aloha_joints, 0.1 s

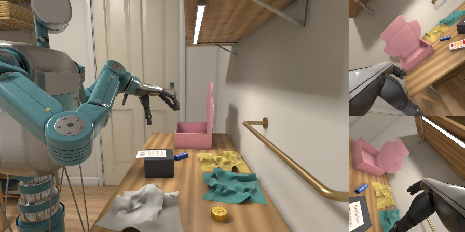R joints 63 28 -54 130 19 -91 37, 511 -64 242, 42 -4 -91, 80 48 35, 96, tips 15 -12 123, 21 106 124, 4 106 125. L joints -18 49 60 133 71 -94 6, 332 466 216, 0 0 -100, -100 0 0, 96, tips 15 12 123, 21 -106 124, 4 -106 125. Torso joints 261. Base. Camera 513 -809 378, 5 98 -19, 100 -5 0
[-0.310, 0.861, 1.043, 2.327, 1.243, -1.643, 0.112, 1.00, 0.015, 0.012, 0.123, 0.021, -0.106, 0.124, 0.004, -0.106, 0.125, 1.092, 0.481, -0.942, 2.267, 0.337, -1.584, 0.642, 1.00, 0.015, -0.012, 0.123, 0.021, 0.106, 0.124, 0.004, 0.106, 0.125, 0.261, 0.000, 0.000, 0.000]

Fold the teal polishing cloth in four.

[-0.311, 0.861, 1.043, 2.327, 1.242, -1.643, 0.112, 1.00, 0.015, 0.012, 0.123, 0.021, -0.106, 0.124, 0.004, -0.106, 0.125, 1.056, 0.476, -0.858, 2.244, 0.500, -1.707, 0.698, 1.00, 0.015, -0.012, 0.123, 0.021, 0.106, 0.124, 0.004, 0.106, 0.125, 0.261, 0.000, 0.000, 0.000]
